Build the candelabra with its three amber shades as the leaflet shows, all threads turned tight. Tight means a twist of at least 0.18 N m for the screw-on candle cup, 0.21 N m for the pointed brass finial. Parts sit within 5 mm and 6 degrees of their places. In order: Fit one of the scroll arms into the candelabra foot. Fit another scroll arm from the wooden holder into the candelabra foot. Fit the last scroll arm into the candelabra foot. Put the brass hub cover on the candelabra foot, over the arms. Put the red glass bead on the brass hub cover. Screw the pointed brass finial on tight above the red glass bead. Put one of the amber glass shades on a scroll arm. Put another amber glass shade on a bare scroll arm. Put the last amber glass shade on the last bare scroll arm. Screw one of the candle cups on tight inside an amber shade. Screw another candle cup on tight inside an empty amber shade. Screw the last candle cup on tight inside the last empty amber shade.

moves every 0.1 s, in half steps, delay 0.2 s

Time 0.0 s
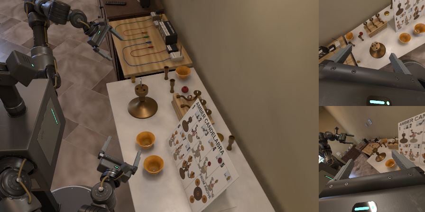C546 R467722414521507597588542478110e435758304 L449707541568573499461535415110e356671580

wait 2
L500500502
L499500506496498500500
L497502510494498499500e491516507
L497504514492498499500e487520507
L496504516492498499500e487524511
L496506518488498499500e487532513
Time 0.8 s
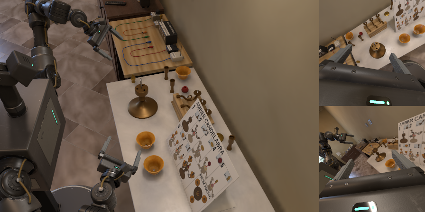C546 R467722414521507597588542478110e435758304 L449707541568573498462534414110e355673581

L498508520486498499500e484536515
L498510520484498498500e486542515
L500512520484498498500e490546517
L502514518482500498500e492550517
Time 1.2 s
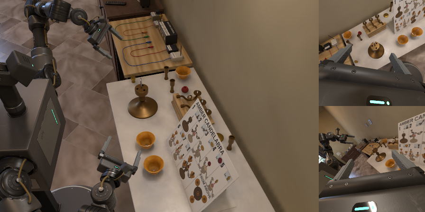C546 R467722414521507597588542478110e435758304 L448708545569572493463527411110e352679583

L505516515482502498500e498552518
L507518511480504498500e504558519
L511520507480506498500e510560519
L518520504480508498500e514560519
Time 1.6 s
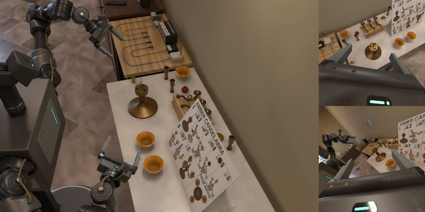C546 R467722414521507597588542478110e435758304 L449711549570570484463516408110e351689587

L522520496480510498500e522554516
L525518490482512498500e533552515
L528516485484514498500e543550514
L530516479486516501500e549542513
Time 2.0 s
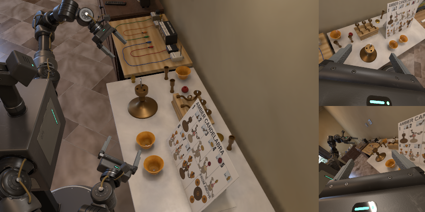C546 R467722414521507597588542478110e435758304 L451714550570566472459505409110e354701590

L533514473488516501500e553532509
L535510471490518499500e551526509
L535504467492518499500e554518507
L533500467494518499500e556508506
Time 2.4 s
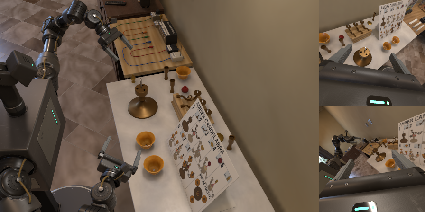C546 R467722414521507597588542478110e435758304 L457718546566562458450494414110e363710593

L531500467498518500500e554502501
L531496467500518500500e553496497
L529494469502516500500e551490497
L527492473504514500500e545482494
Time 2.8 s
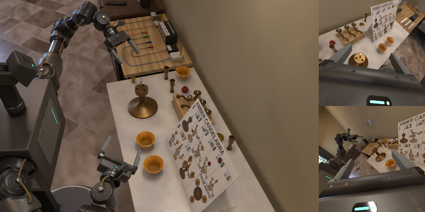C546 R467722414521507597588542478110e435758304 L464719540560559446439490421110e375712594

L522492476506512501500e535474493
L520490480506512499500e531470491
L518488484508510499500e525466492
L517490488508508501500e527470493
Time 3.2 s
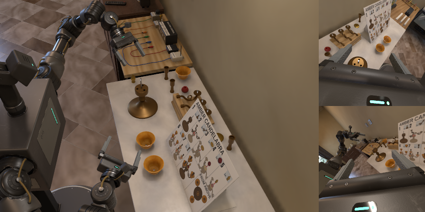C546 R467722414521507597588542478110e435758304 L471718533553561441430492429110e384709593

L513488489508506499500e519468492
L511490493508506499500e515474493
L508490497506504499500e511476493
L508492499506502501500e509478495
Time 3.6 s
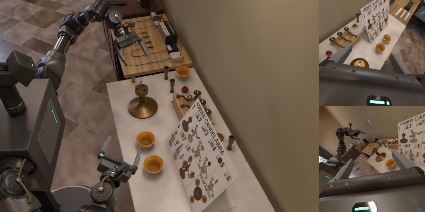C546 R467722414521507597588542478110e435758304 L474715530549564441426496433110e389703591

L506494499506502501500e504480496
L504494498e504486496
L502496500e500492498
hold
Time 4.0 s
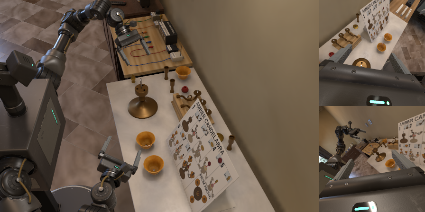C546 R467722414521507597588542478110e435758304 L476714530548566443424499435110e391698590

L500498500
hold
hold
B503500503
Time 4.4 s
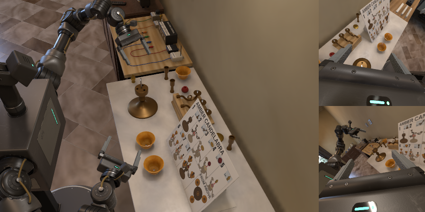C546 R467722414521507597588542478110e435758304 L476713530548567443424499435110e391697590

B515500514
B531501530
L508504505 B545502544
R513504507 B552502550
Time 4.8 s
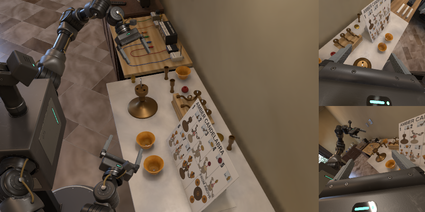C546 R470721416519507598589541480110e439758305 L476712532550567444425500433110e391697590

L504504504500500500500 B552502549
B544502542
B530501531
R492498495 B513500513
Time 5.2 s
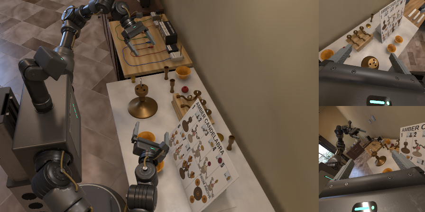C546 R494722436505507600590542493110e476758319 L484714551557567452436499423110e390697595

L494496495
hold
hold
hold
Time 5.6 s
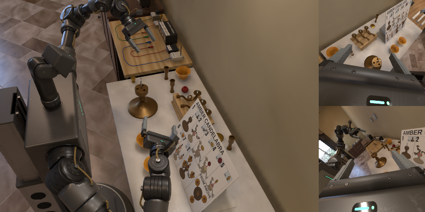C546 R499722441501507600591542496110e490758326 L484713556559567454439500421110e388697597

hold
hold
hold
hold
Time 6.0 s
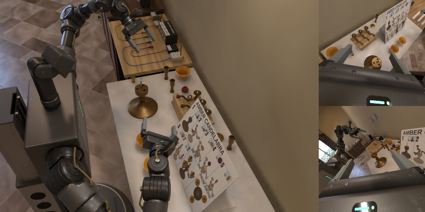C546 R499722441501507600591542496110e489758326 L484713556559567454439500421110e388697597

hold
hold
L512512497502478504496
L523526494505454509491
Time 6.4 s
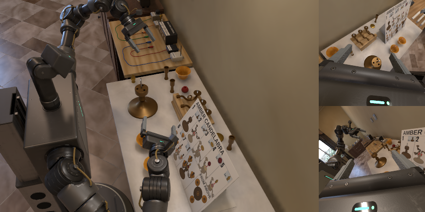C546 R498722441501507600591542496110e489758326 L484713556559567454439500421110e388697597

L531536491507436511500
L533538491505428513488
L533540491503426512500e569434475
L531542491501426514495e581408458
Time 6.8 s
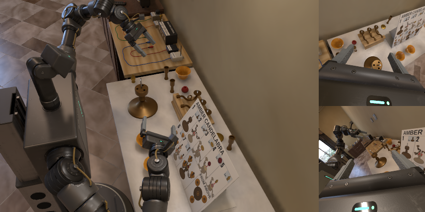C546 R498722441501507600591542496110e489758326 L488719555566572477467500405096e391694597

L529542491501424514500e591386437
L527542489498424516495e599374415
L525540488497424514500e603382398
L523540488493424513495e606402388
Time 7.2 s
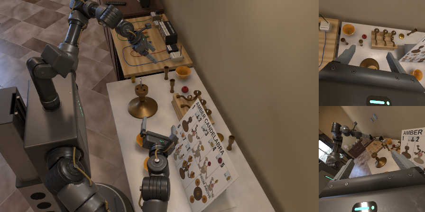C546 R498722441501507600591542496110e489758326 L495727553561578512519500402086e407677589

L521542488493424511500e607434390
L521542486491424511495e603454390
L522542482489424511500e598480399
L522540480487426509495e587496410
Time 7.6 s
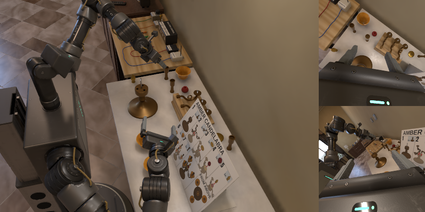C546 R498722440501507600591542496110e489758326 L499735551544583534561500421081e428657567

L522542480487426507500e584514426
L522542478485424505495e575522433
L522542478486426503500e570534447
L524542476486426501495e561538452
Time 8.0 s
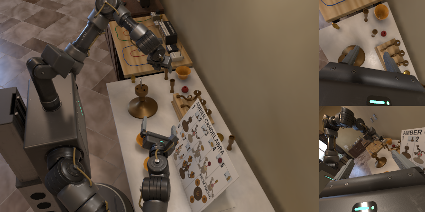C546 R498722440501507600591542496110e489758326 L504744547514589543595500469066e447656549

L525540474486426499500e556542463
L525540474486426497495e549544469
L525540474486426495500e544548478
L527542475487426493494e538548482
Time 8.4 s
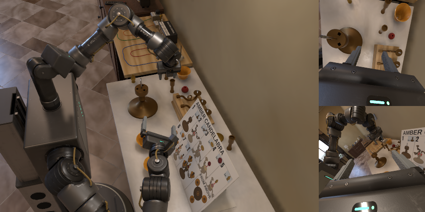C546 R498722440501507600591542496110e489758326 L509753542492593535598500522056e460663539

L529540473487426493500e533548489
L531540473489426491495
L533540473489426489500e521546506
L533542473491426487495e515540512
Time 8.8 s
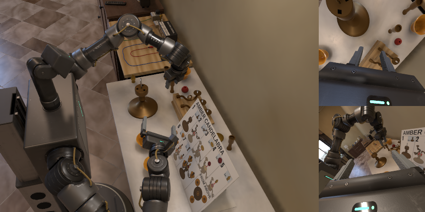C546 R498722441501507600591542496110e489758326 L515761536482596519573500568045e468673534

L533540475493426485500e512540517
L533540475495424485495e510544523
L535540475497424486500
L534538477499428486497
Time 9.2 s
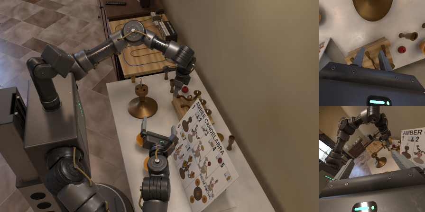C546 R498722441501507600591542496110e489758326 L521769531484599505530500596035e472682536

L530532481499438486500
L523526486501450488500
L515514493501470494500
hold
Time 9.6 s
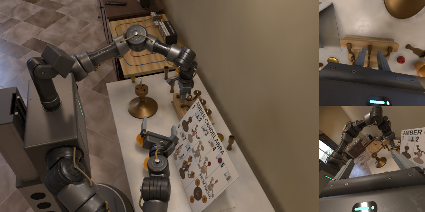C546 R499722440501507600591542496110e489758326 L528777526493600499482500598032e474691540

hold
hold
hold
hold
L498512498
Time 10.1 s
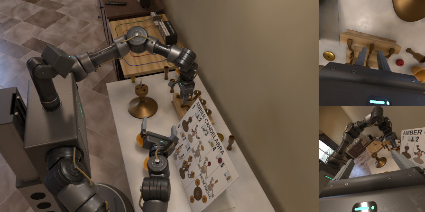C546 R498722440501507600591542496110e489758326 L529778526495600498474500597032e474693540

L498524498500500498500
L498538500
L498542500
L498538500
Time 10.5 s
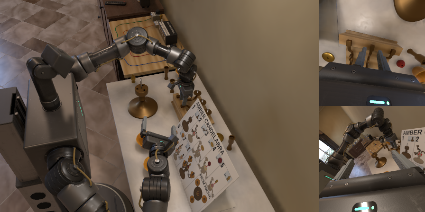C546 R498722440501507600591542496110e489758326 L529781525495600499474500597032e474695541

L500528500500500500468
L500516500
L500508500
hold
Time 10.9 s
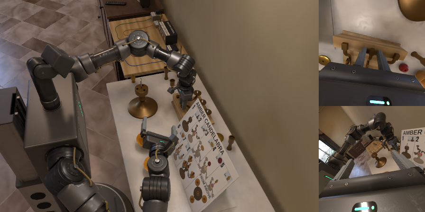C546 R498722441501507600591542496110e489758326 L529788526495600498474500597032e475700542

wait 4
L500488500
L500472500
L500446500e492460495
L496430500
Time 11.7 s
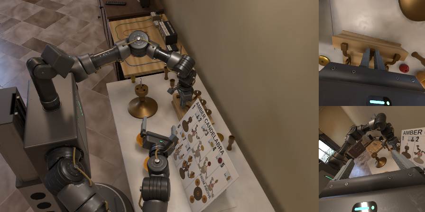C546 R498722441501507600591542496110e489758326 L529788526495600499474500597014e475700542

L488420501502506498500
L478420504502512498500e473436511
L459430510500524498500e461428526
L440442514500534498500e449434543
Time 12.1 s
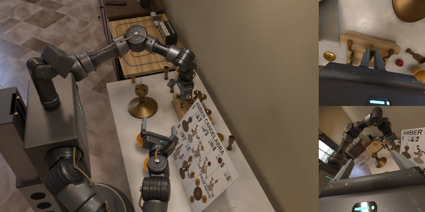C546 R498722440501507600591542496110e489758326 L528776526495600499475500597014e473691542

L432450515500540498500e445444551
L432450515500540498500e443452549
L432450513500540498500e443456545
L432450513500540498500e442458540
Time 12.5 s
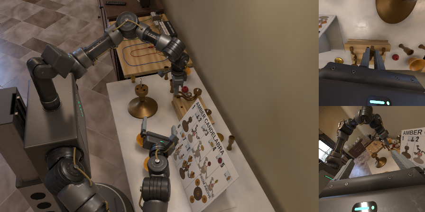C546 R499722440501507600591542496110e489758326 L519765528496600500493500600014e464678549

L432450513500542498500e440458538
L432450513500542498500e438462536
L432450513498540498500e436466534
L432450513498540498500e433466531
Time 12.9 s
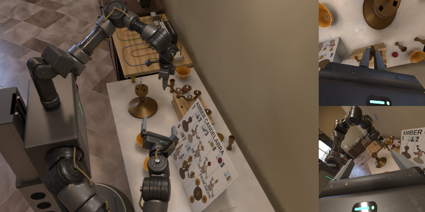C546 R499722441501507600591542496110e489758326 L504754531498600501525499597014e452669558

L434450514498540498500e428454521
L434452514500540498500e428454515
L439456512500536500500e432466517
L447466511498532500500e444482521
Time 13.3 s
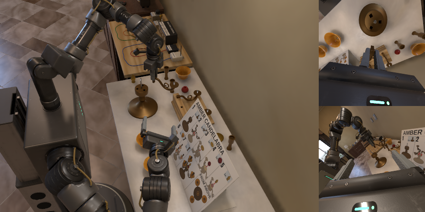C546 R499722441501507600591542496110e489758326 L490744534500600501551500586014e438662564

L465492507498522500500
L481518504500512500500
L494526501500504500500
L500518500
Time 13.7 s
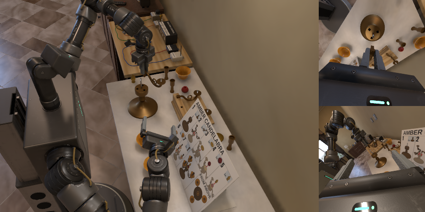C546 R498722440501507600591542496110e489758326 L480737536500600500568500573014e427657568

L500508498
hold
L500498500498500498500
L500498500
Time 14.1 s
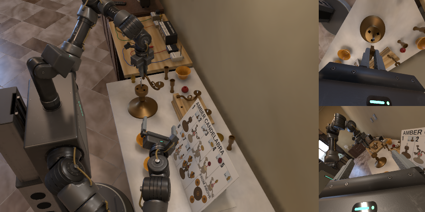C546 R499722441501507600591542496110e489758326 L479742536500600501570500571014e428659569

hold
L500506500
L502520500498500500500
L502538500
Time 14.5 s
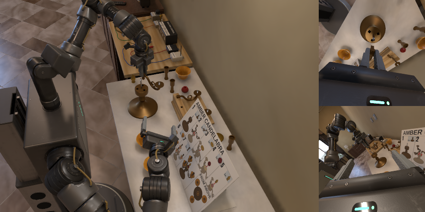C546 R498722441501507600591542496110e489758326 L479742536500600500570500571014e427659570

L502552500
L502560500
L500560500e519528508
L498548500
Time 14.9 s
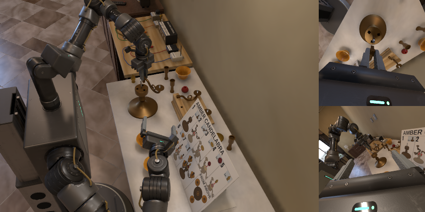C546 R498722441501507600591542496110e489758326 L479749536500600500570500571014e430663571

L500532498
L500520498
L500514500
L500510500
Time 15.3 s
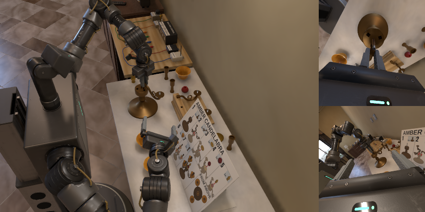C546 R499722441501507600591542496110e489758326 L479759536500600500570500571014e434668573

hold
hold
L500498500
hold
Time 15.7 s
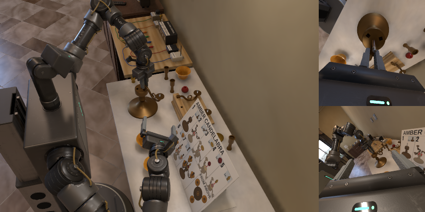C546 R498722441501507600591542496110e489758326 L479762536500600500570500571014e435670573

L500500500
L500508500
L500518500
L500524500
L500522500e509522507
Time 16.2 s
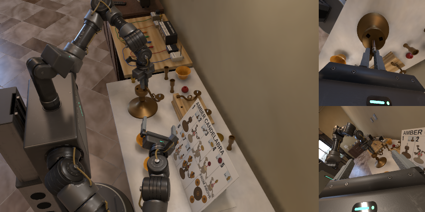C546 R498722441501507600591542496110e489758326 L479763536500600500570500571014e435670573

L500514500e507524509
L500508500500500500512e505520509
hold
hold
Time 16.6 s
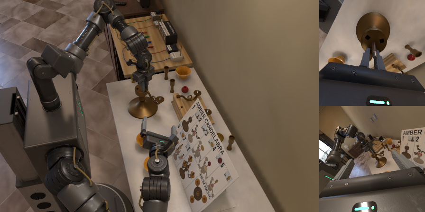C546 R498722441501507600591542496110e489758326 L479767536500600500570500571014e437674575

hold
hold
L500500500
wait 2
L500484500
L500468500
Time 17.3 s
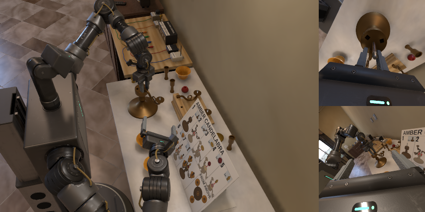C546 R498722441501507600591542496110e489758326 L479767536500600500570500571026e437675575

L500452500
L498444500500498500500
L504430500500496500500
L512428501500492502500
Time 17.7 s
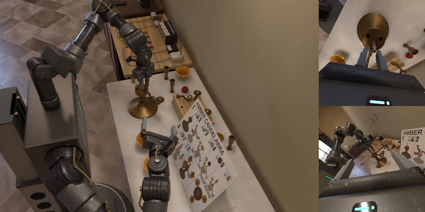C546 R498722441501507600591542496110e489758326 L479760536500600500570500571026e435673575

L530456505500480502500
L545494509502470502500e528494477
L557526512502464502500e545510476
L561538512502462502503e550520479
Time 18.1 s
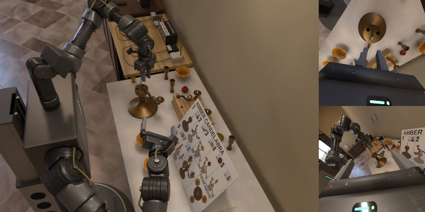C546 R498722440501507600591542496110e489758326 L483749537500600499563501578026e433667572

L559542512502460500500e550528481
L557542510502460500500e548528481
L557542510502460500500
L557542510500460502500
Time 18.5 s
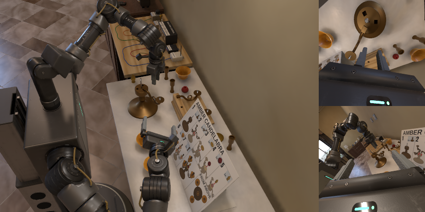C546 R499722441501507600591542496110e489758326 L495757539498600500540500592029e443670568

L557542510500462502500
L557542510500462500503
L559542510502462500500
L557540510502462500500
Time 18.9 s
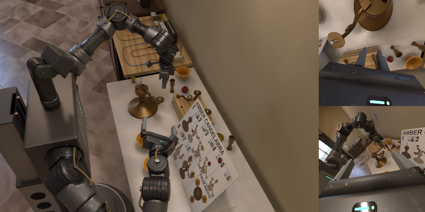C546 R498722441501507600591542496110e489758326 L507765541496600500513501599029e453677563

L555540510500462502500
L553538509500464500500
L543532508500470500500
L532522505500478500500
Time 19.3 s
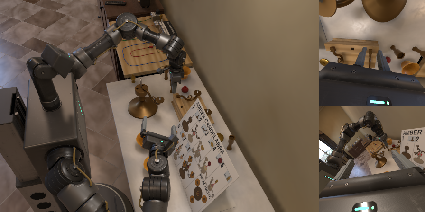C546 R498722440501507600591542496110e489758326 L518774543495600499486501599032e462686557

L516510504
hold
hold
hold
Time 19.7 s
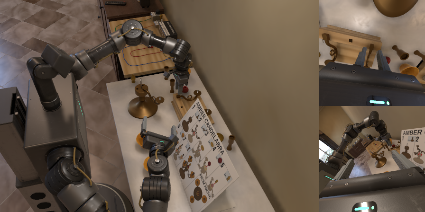C546 R499722441501507600591542496110e489758326 L524778544495600498473500596032e468692552

hold
L500512498
L500524498
L500538500502500500500
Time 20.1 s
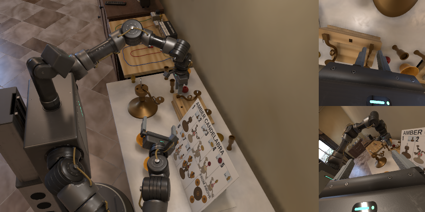C546 R498722441501507600591542496110e489758326 L524778544495600498474500596032e468691552

L500542502e506518499
L500538500
L500528498500500500468
L500516500
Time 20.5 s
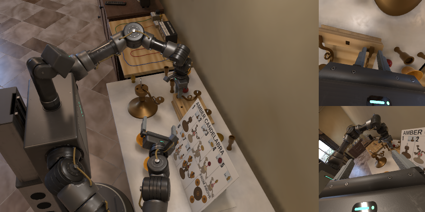C546 R498722441501507600591542496110e489758326 L524785544495600499474500596032e469695552

L500508500
hold
hold
hold
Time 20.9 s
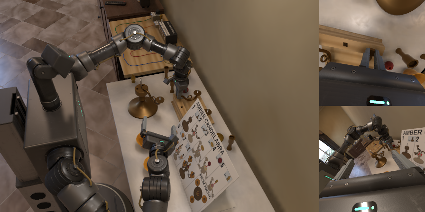C546 R498722441501507600591542496110e489758326 L524788544495600499474500596014e470697552

hold
L500488500
L500472500
L500448500
L498430498500502498500
L496424500500508498500
